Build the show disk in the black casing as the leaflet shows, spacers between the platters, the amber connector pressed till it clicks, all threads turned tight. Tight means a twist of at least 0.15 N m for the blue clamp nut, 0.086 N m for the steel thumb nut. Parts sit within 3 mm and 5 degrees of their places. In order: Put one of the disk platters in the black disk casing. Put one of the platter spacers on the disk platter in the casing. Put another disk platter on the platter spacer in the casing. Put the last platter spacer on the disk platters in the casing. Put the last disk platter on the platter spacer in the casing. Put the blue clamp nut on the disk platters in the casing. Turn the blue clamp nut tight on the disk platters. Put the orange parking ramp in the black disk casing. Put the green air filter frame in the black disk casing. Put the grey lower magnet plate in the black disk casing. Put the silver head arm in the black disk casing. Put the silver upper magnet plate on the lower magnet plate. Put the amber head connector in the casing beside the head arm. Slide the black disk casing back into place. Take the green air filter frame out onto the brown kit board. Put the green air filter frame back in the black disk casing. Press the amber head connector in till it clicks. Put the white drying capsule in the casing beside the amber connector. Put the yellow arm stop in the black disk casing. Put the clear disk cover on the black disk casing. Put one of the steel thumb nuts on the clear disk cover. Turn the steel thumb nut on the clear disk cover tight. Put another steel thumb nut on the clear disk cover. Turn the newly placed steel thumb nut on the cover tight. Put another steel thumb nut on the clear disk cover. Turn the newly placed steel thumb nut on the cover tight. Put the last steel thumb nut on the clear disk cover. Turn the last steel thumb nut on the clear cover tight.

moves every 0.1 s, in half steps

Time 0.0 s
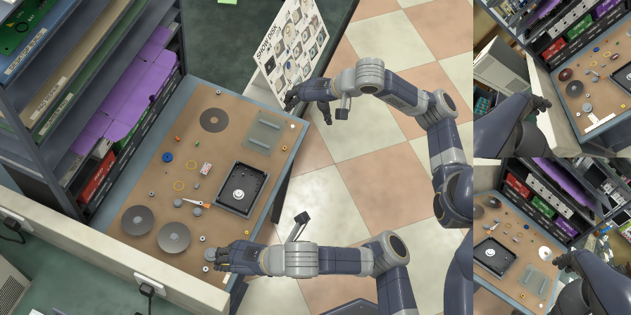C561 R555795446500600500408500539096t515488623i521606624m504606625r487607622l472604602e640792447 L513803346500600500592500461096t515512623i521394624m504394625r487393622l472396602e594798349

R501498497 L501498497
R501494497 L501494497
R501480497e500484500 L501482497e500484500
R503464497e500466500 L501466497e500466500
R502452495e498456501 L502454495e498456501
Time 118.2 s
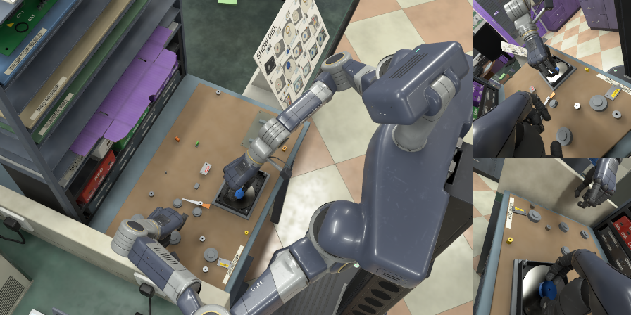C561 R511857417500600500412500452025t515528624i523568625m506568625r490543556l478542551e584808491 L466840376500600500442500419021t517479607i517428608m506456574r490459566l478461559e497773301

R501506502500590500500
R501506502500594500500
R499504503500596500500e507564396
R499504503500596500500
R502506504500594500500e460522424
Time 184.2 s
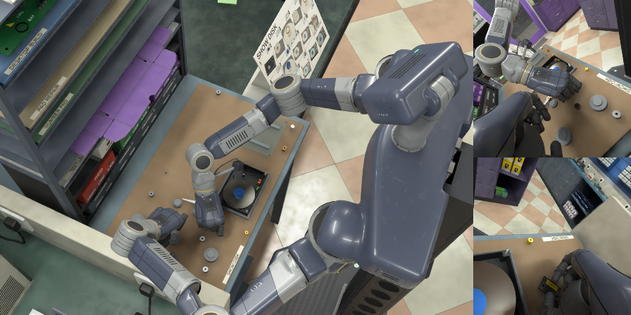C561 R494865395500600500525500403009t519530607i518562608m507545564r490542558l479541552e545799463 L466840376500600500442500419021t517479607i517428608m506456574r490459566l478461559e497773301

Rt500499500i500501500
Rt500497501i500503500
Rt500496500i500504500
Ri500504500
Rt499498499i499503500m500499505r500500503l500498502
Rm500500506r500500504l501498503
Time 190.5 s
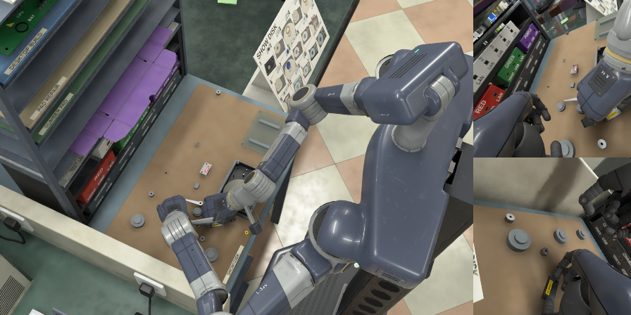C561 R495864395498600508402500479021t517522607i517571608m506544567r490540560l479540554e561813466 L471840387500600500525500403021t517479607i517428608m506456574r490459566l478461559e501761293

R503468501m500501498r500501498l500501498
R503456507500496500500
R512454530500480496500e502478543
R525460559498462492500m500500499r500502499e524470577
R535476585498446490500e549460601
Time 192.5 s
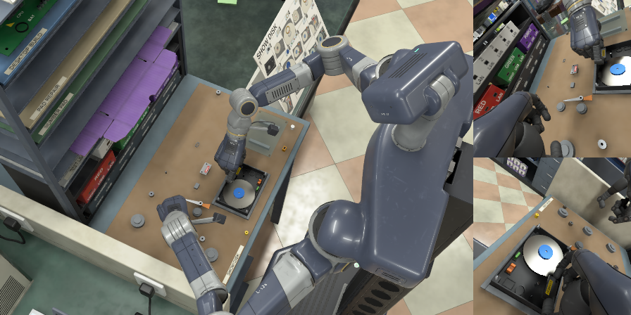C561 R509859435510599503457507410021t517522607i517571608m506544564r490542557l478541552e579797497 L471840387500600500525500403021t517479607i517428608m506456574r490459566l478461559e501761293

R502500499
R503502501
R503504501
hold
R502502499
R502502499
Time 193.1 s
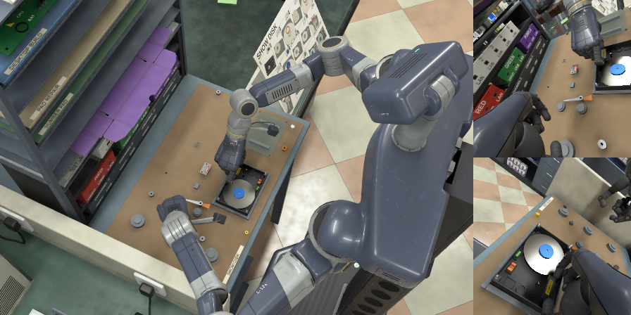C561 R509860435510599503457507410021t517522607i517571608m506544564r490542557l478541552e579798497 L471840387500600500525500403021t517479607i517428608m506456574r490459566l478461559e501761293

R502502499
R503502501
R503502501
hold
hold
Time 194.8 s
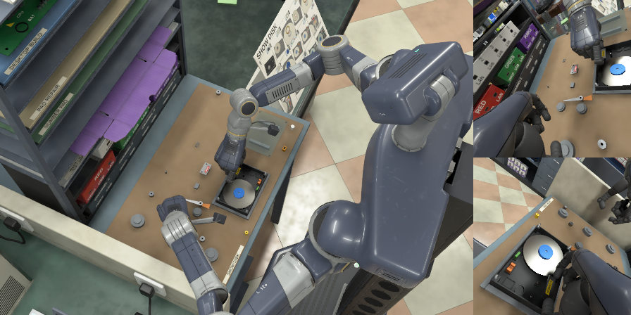C561 R509859435509600503458506409021t517522607i517571608m506544564r490542557l478541552e579797497 L471840387500600500525500403021t517479607i517428608m506456574r490459566l478461559e501761293

R502504499
R502502499
R502504499
hold
R502504499
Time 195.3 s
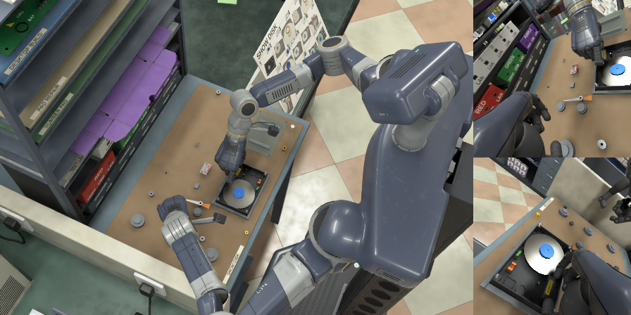C561 R509860435509600503458506409021t517522607i517571608m506544564r490542557l478541552e579797497 L472840387500600500525500403021t517479607i517428608m506456574r490459566l478461559e501761293

hold
R502504499
hold
R503506501
hold
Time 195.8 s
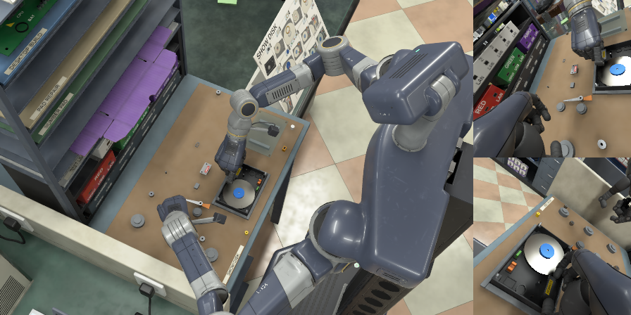C561 R509860435509600503458506409021t517522606i517571608m506544564r490542557l478541552e579798497 L472840387500600500525500403021t517479607i517428608m506456574r490459566l478461559e501761293

hold
R502496499
R502490499
hold
hold
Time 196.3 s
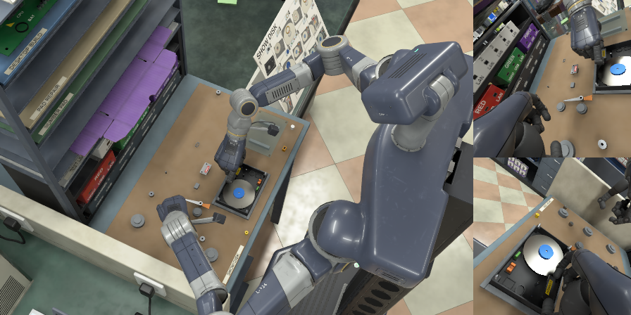C561 R509859435509600503458506409021t517522607i517571608m506544564r490542557l478541552e579797497 L471840387500600500525500403021t517479607i517428608m506456574r490459566l478461559e501761293

R504496500
hold
hold
R500500500
hold
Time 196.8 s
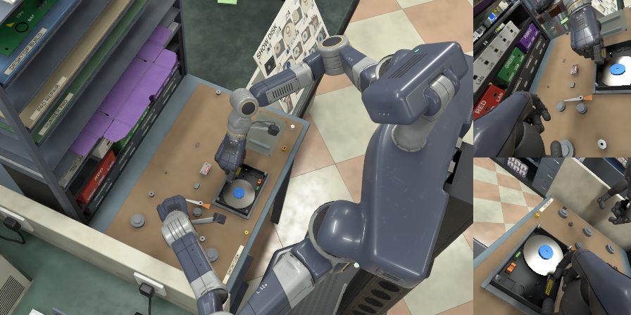C561 R509859435509600503458506409021t517522607i517571608m506544564r490542557l478541552e579797497 L471840387500600500525500403021t517479607i517428608m506456574r490459566l478461559e501761293

R502500499
R502500499
R502502499
R502504499
hold
R503502501
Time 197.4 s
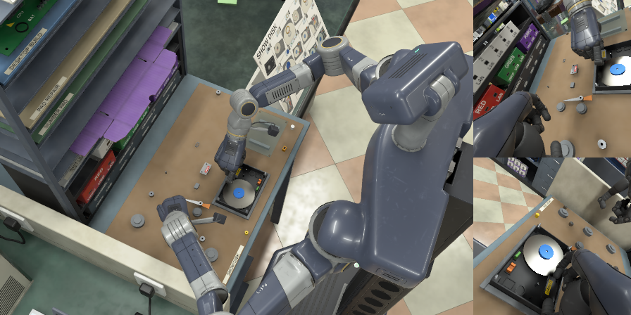C561 R509859435509600503458506409021t517522607i517571608m506544564r490542557l478541552e579798497 L471840387500600500525500403021t517479607i517428608m506456574r490459566l478461559e501761293

R503504501
hold
R503504501
R503506501
hold
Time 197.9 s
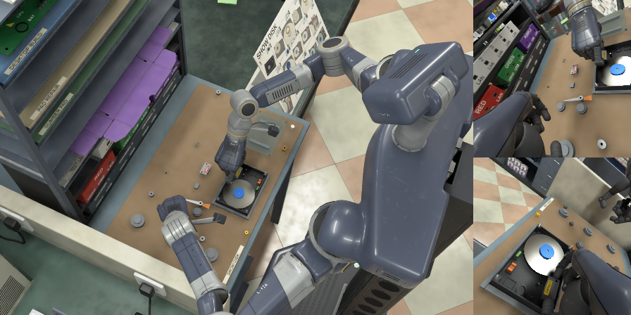C561 R509860435509600502458506409021t517521607i517571608m506544564r490542557l478541552e579798497 L472840387500600500525500403021t517479607i517428608m506456574r490459566l478461559e501761293

hold
hold
R503498501
R503492501
R502490499
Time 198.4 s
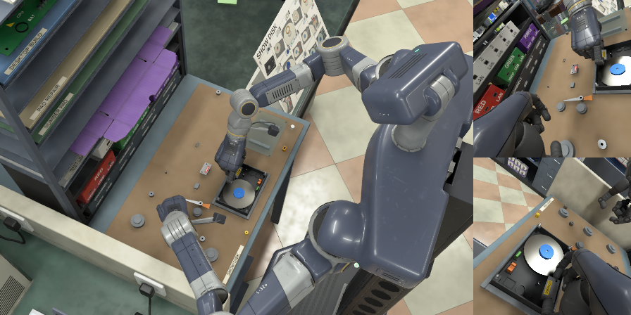C561 R509859435509600503458506409021t517522607i517571608m506544564r490542557l478541552e579798497 L471840387500600500525500403021t517479607i517428608m506456574r490459566l478461559e501761293

R502494499
hold
hold
R503498501496500491500
R501498502492500482500
R500500500492500484500
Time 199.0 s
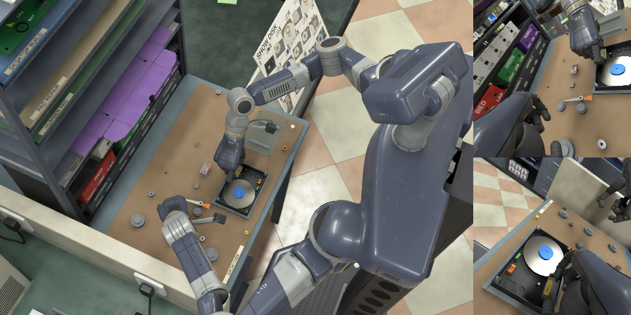C561 R510859435514599501458506409021t517522607i517571608m506544564r490542557l478541552e577797496 L472840387500600500525500403021t517479607i517428608m506456574r490459566l478461559e501761293

R502504499496500491500
hold
Rt499502500i500495498
R503500501t499501500i500496498m500500501r500500501
R503504501m500500502l501500501
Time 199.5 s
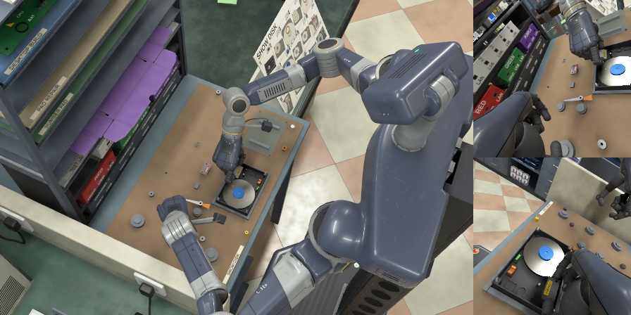C561 R510859435520598498459506409021t517521607i517570608m506544565r490542557l478541552e576798496 L472840387500600500525500403021t517479607i517428608m506456574r490459566l478461559e501761293

Rt500502499r500500502
R503504501
hold
R503504501
R503506501i501495499
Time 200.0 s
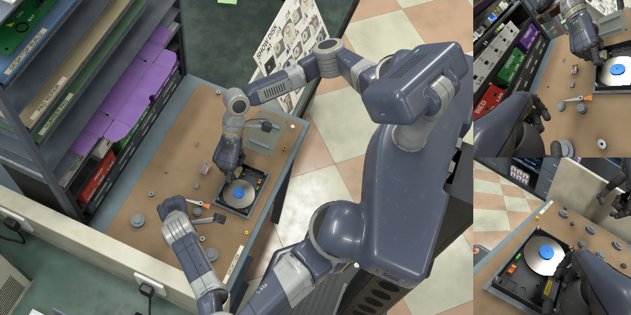C561 R510860435520598498459506409021t517521607i517570608m506545566r490542559l479541553e576798495 L471840387500600500525500403021t517479607i517428608m506456574r490459566l478461559e501761293

Rt499503499i501495498r500500499e496496500
R503506501m500500499
R503508501l500500499
Rr499500499
Rm500500499
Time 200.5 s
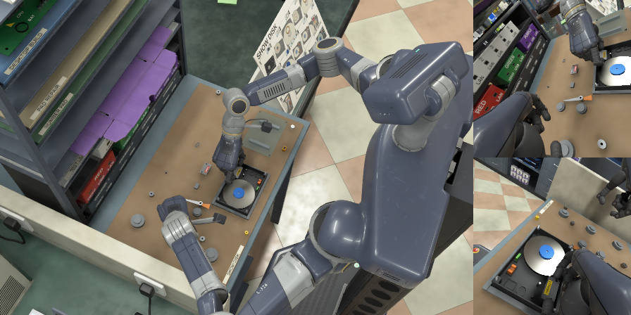C561 R510860435520598498459507409021t517521606i517571608m506545566r490542558l479541553e575797496 L472840387500600500525500403021t517479607i517428608m506456574r490459566l478461559e501761293

hold
hold
R503502501
R503496501
R503492501
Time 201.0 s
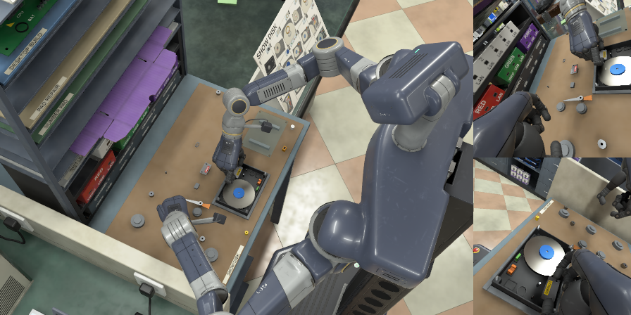C561 R510860435520598498459507409021t517521607i517570607m506545565r490542558l478541552e575797496 L471840387500600500525500403021t517479607i517428608m506456574r490459566l478461559e501761293

R502490499
R502492499
hold
hold
hold
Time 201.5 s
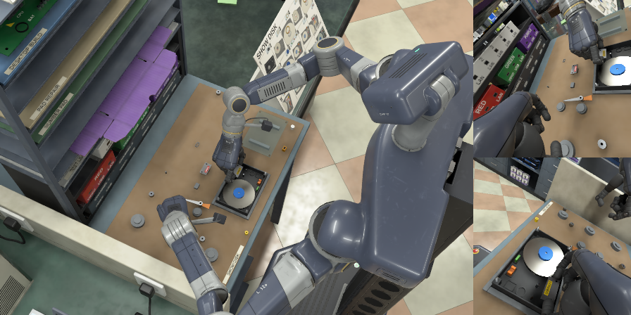C561 R510859435520598498459506409021t517521607i517570607m506545565r490542558l478541552e576797496 L471840387500600500525500403021t517479607i517428608m506456574r490459566l478461559e501761293

R503490501
R501482502
R494474507
R483472516
R464484532
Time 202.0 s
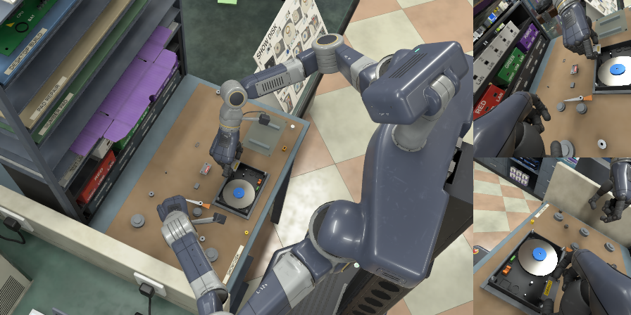C561 R508854437520598498459506409021t517521607i517570607m506545565r490542558l478541552e575795497 L471840387500600500525500403021t517479607i517428608m506456574r490459566l478461559e501761293

R449500543e465486490
R461522535e470496487
R479538521
R494538507
R501528502
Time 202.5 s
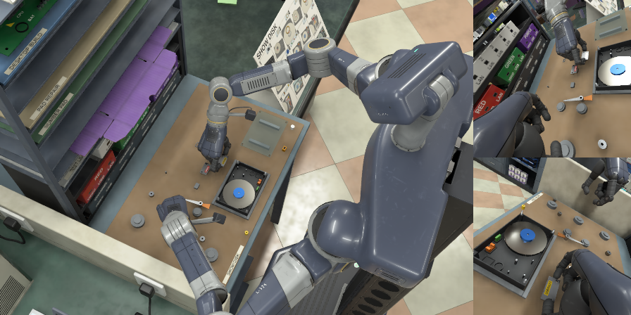C561 R499861445520598498459506409021t517521607i517570607m506545565r490542558l478541552e569795494 L471840387500600500525500403021t517479607i517428608m506456574r490459566l478461559e501761293

R504520500
R502516499
R502508499
hold
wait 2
Rt500502499i500498500
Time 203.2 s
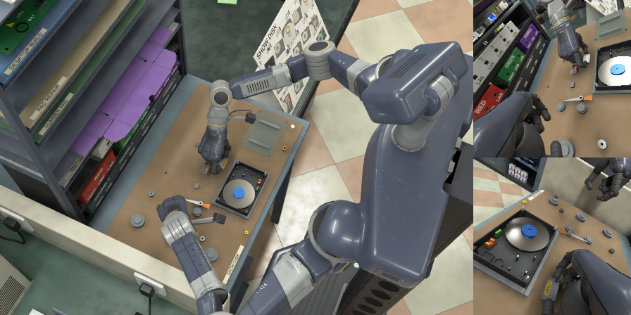C561 R499864444520598498459506409021t517521607i517570607m506545565r490542558l478541552e569797492 L471840387500600500525500403021t517479607i517428608m506456574r490459566l478461559e501761293

Rt500501500i500499500
Rt500498500i500502500
Rt500497500i500503500
hold
Rt500499500m500499505r500500502l500498502
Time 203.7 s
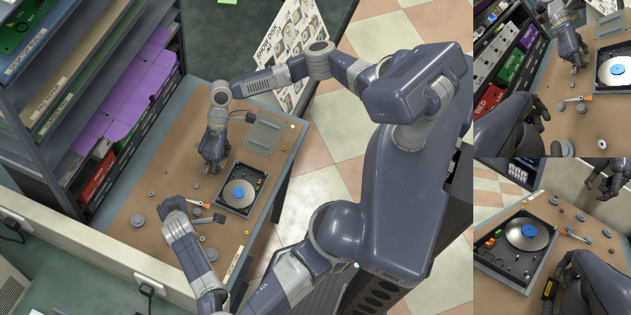C561 R499863445520598498459506409025t517519607i517573608m506545565r490542558l478541552e569797492 L471840387500600500525500403021t517479607i517428608m506456574r490459566l478461559e501761293

R503494501m500499507l501498503
R503486501m500499507r500498506l500499505
R502472499t500501499m500500505
R504458498r500499504e497478512
R503450501l501500502
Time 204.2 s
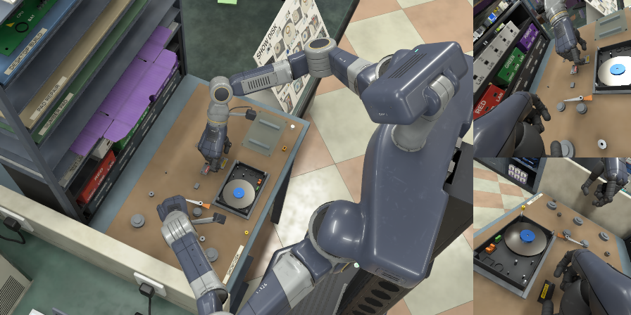C561 R499858445519598498459506409024t517519606i517573608m506543573r490540564l478539558e569794494 L471840387500600500525500403021t517479607i517428608m506456574r490459566l478461559e501761293

R503452501r500500502
R502464499
Rl500500501
R502496499
hold
hold
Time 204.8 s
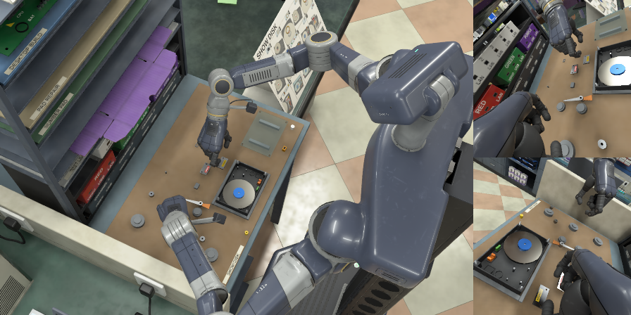C561 R499851444520598498459506409024t517520606i517573608m506543574r490540566l478539560e569791496 L471840387500600500525500403021t517479607i517428608m506456574r490459566l478461559e501761293

R504500500503500516500t499496501i499504500
R504504500508500532500
R506514499508498536500
R506526499506498532500t500499500e546524505
R504534500503500521500i500501500
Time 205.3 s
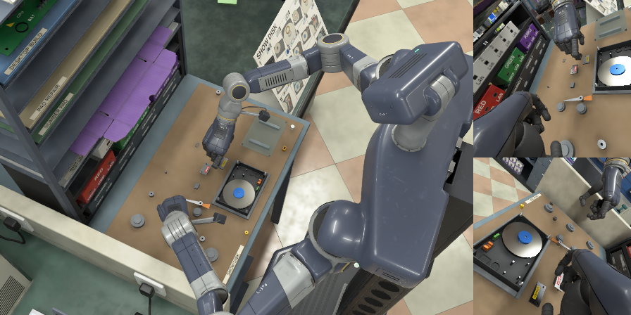C561 R498854445496600503459501409029t516516607i516577608m506543574r490540566l478539560e579796498 L472840387500600500525500403021t517479607i517428608m506456574r490459566l478461559e501761293

R503532501
R502520499
hold
hold
hold
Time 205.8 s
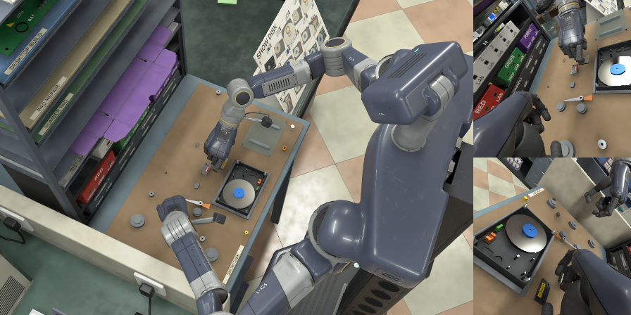C561 R498859445492600503458500409030t516516607i516578608m506543574r490540566l478539560e581799497 L471840387500600500525500403021t517479607i517428608m506456574r490459566l478461559e501761293

hold
R502514499
R502528499
R502528499
R502520499
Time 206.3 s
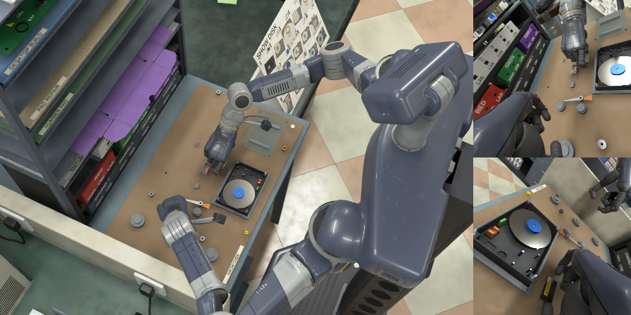C561 R498864445493600503458500409030t516516607i516578608m506543574r490540566l478539560e581801496 L471840387500600500525500403021t517479607i517428608m506456574r490459566l478461559e501761293

R504510498501498502500
hold
hold
hold
Rt501505499i501495500
hold
